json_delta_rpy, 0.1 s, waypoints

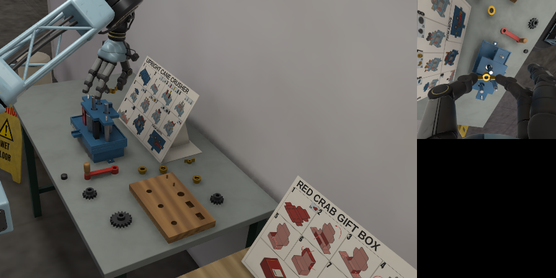R 654 506 270, -9 -3 -100, -94 -33 10, 36, tips 0 -31 175, 30 95 176, 0 29 177, -30 99 175. Base. Camera 86 -879 973, 51 69 -52, 83 -54 10

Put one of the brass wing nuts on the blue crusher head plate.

{"arm": {"position": {"x": -17.5, "y": 55.3, "z": -2.3}, "rotation": {"roll": 0.0, "pitch": 0.0, "yaw": 8.5}, "grip": 0.15, "thumb": {"thumb_x": 0.0, "thumb_y": 13.9, "thumb_z": -3.9}, "index": {"index_x": 0.0, "index_y": -0.1, "index_z": 0.0}, "middle": {"middle_x": 0.0, "middle_y": -21.1, "middle_z": -7.0}, "ring": {"ring_x": 0.0, "ring_y": -0.1, "ring_z": 0.1}}, "base": {"forward": 0.1, "left": 0.0, "turn_left": 0.0}}
